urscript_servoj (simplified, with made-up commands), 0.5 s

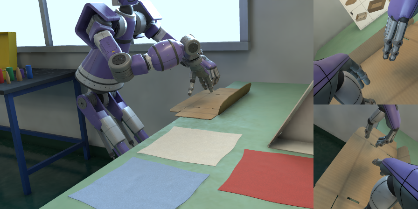R joints 79 34 -49 93 73 -87 -38, 509 -117 868, -4 -23 -97, 13 96 -23, 96, tips 15 -6 124, 25 140 101, 4 151 104, -12 129 110. L joints 64 30 -50 121 20 -95 53, 485 67 867, 0 0 -100, -100 9 0, 31, tips 15 -23 125, 22 -70 125, 4 -70 125, -12 -70 122. Torso joints 409. Base. Camera 1123 -1445 1228, -51 82 -27, 86 51 -8
right: servoj([1.3866, 0.5918, -0.8556, 1.6184, 1.2828, -1.5268, -0.6578])
right: rq_move(0)
right: set_thumb([0.015, -0.006, 0.124])
right: set_index([0.025, 0.140, 0.101])
right: set_middle([0.004, 0.151, 0.104])
right: set_ring([-0.012, 0.129, 0.110])
left: servoj([1.1233, 0.5159, -0.8742, 2.1142, 0.3495, -1.6495, 0.9189])
left: rq_move(172)
left: set_thumb([0.015, -0.023, 0.125])
left: set_index([0.022, -0.070, 0.125])
left: set_middle([0.004, -0.070, 0.125])
left: set_ring([-0.012, -0.070, 0.122])
set_torso([0.409])
set_base([0.000, 0.000, 0.0000])

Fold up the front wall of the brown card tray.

right: servoj([1.4045, 0.5594, -0.8632, 1.5242, 1.2900, -1.5153, -0.7498])
right: set_thumb([0.015, -0.007, 0.124])
right: set_index([0.025, 0.140, 0.102])
left: servoj([0.9379, 0.5853, -0.9725, 2.3530, 0.1321, -1.6839, 1.0266])
left: set_middle([0.004, -0.069, 0.125])
set_base([0.000, 0.000, 0.0002])
